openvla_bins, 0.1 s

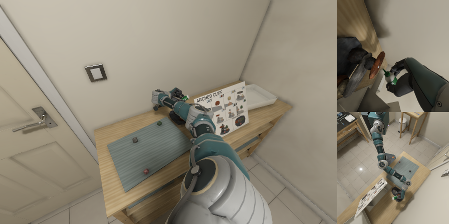R 104 -88 895, 91 30 30, -4 -65 76, 25, tips 16 27 124, 24 67 125, 6 68 125, -10 43 56, -22 42 51. Base. Head -57 41. Camera 671, 0 -75 -66

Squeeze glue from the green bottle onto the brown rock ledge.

128 128 128 128 128 128 28 128 128 128 128 128 128 128 128 128 128 128 128 128 128 128 128 128 128 128 128
